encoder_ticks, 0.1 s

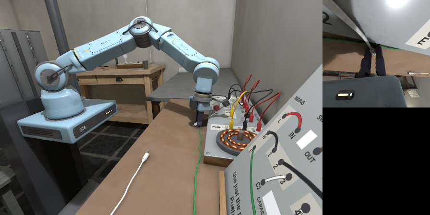R joints -34 66 -47 80 -114 -73 -32, 641 81 20, -12 -6 -99, 51 -86 0, 11. Torso joints 515. Base. Camera 693 -494 304, -31 88 -35, 95 31 -7
1667,2799,1515,2957,747,1222,1682,11,515,0,0,2048

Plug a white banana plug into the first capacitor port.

1665,2783,1513,2966,749,1223,1681,0,515,0,0,2048
